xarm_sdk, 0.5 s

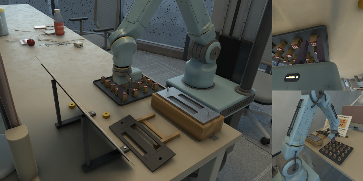R 526 6 786, -1 0 -100, 100 -1 -1, 27. Camera 931 608 1211, -54 -69 -49, -80 59 5
arm.set_servo_cartesian([526.2, 5.6, 785.7, -179.2, 0.0, 89.3])
arm.set_gripper_position(313)

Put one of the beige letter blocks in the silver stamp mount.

arm.set_servo_cartesian([525.3, 5.6, 780.8, -179.8, -0.1, 89.3])
arm.set_gripper_position(112)
